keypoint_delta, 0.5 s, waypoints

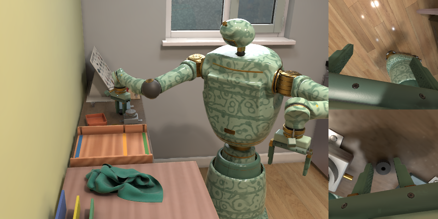R -229 763 1796, 0 100 1, -80 0 61, 40. L 441 639 1047, 0 100 0, -81 0 58, 110. Camera 779, 1 38 92, 100 -2 0

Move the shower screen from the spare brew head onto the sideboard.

R507430490499500500500500501 L500500500500500500500500500
